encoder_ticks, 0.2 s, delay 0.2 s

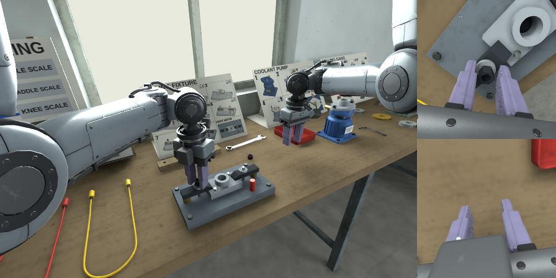R joints -23 -5 27 108 -53 -82 26, 251 -330 64, 1 0 -100, 1 -100 0, 40. L joints -15 14 -34 109 -62 -87 -138, 190 66 81, -1 0 -100, -83 -55 1, 28. Torso joints 639. Base. Camera -206 190 414, 82 -34 -46, -42 -91 -7
1787,1995,2358,3274,1441,1119,2342,40,1873,2206,1656,3285,1347,1057,476,28,639,0,0,2048

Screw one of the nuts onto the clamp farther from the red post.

1787,1995,2358,3274,1440,1119,2342,40,1853,2250,1603,3317,1626,1068,861,28,639,0,0,2048
